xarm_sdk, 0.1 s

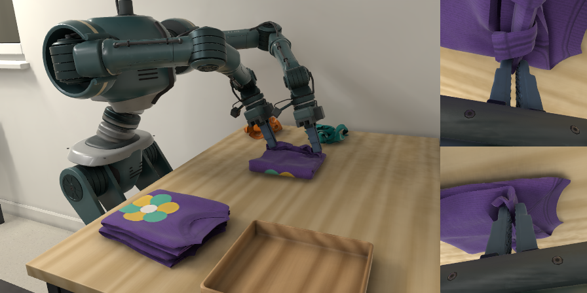R 395 169 846, 44 -4 -89, -1 100 -5, 7. L 528 175 844, 35 -12 -93, -1 99 -13, 7. Base. Camera 760 -880 1203, -44 84 -31, 89 45 -4
right.set_servo_cartesian([394.8, 169.1, 845.9, -177.0, 26.3, -178.0])
right.set_gripper_position(54)
left.set_servo_cartesian([527.9, 174.8, 844.3, -171.9, 20.0, -176.5])
left.set_gripper_position(58)
base.move(0.0, 0.0, 0.0)

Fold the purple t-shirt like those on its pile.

right.set_servo_cartesian([395.3, 169.3, 845.1, -177.2, 26.2, -178.4])
right.set_gripper_position(60)
left.set_servo_cartesian([528.3, 175.0, 843.4, -171.7, 20.1, -176.4])
left.set_gripper_position(59)
base.move(-0.1, 0.0, 0.0)
